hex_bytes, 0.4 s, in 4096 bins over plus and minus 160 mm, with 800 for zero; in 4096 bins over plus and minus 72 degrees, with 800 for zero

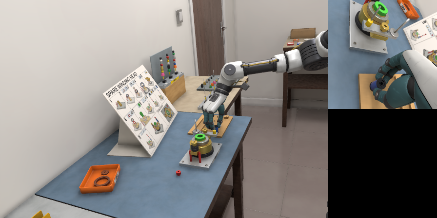R 148 531 1072, -1 100 0, -84 -1 -54, 14, tips 15 33 124, 24 63 125, 6 61 125, -10 40 61, -21 40 56. Base. Camera 567, -5 37 93, 99 13 0

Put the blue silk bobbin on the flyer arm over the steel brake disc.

7FD800764800800800FFF80080080080080080080080080080180D7E07F87FA7E8800800800
